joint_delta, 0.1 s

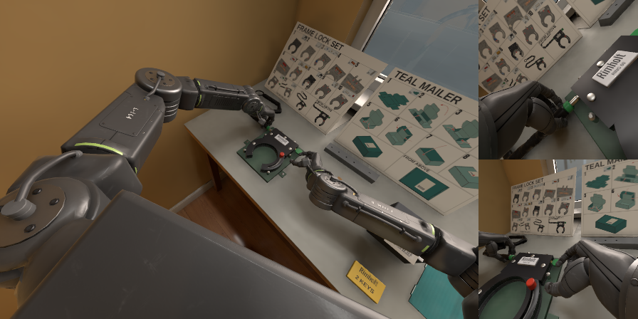R joints 52 39 -88 114 -5 -60 144, 510 -23 848, 34 68 -65, 89 -46 -2, 21, tips 13 16 105, 13 62 105, 6 36 62, -8 34 56, -18 33 50. L joints 80 29 -110 65 83 -27 13, 654 141 804, 1 1 -100, -86 51 0, 12, tips 10 -26 104, 19 -52 105, 2 -50 105, -8 -36 47, -18 -35 43. Torso joints 712. Base. Camera 119 29 1368, 49 22 -84, 40 -91 0

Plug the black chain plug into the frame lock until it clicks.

R500500500500500500500501t500500500i500500500m500500500r500500500l500500500 L503500497505496500507488t502472488i499513496m502517491r500501501l500500500 B500500500
